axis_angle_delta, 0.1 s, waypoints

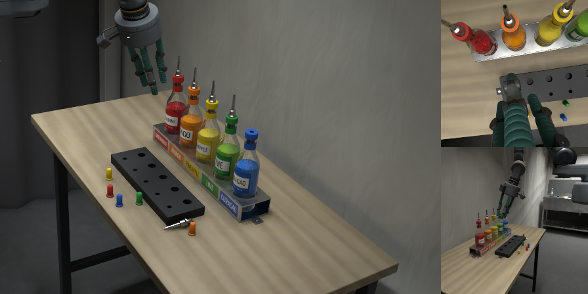R 542 42 243, 31 10 -94, 55 -83 9, 38. Camera -137 -1221 883, 51 71 -49, 84 -54 9

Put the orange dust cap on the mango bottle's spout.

position: -10.1 -1.5 -9.4; rotation: -0.23 0.89 -0.39 20.1
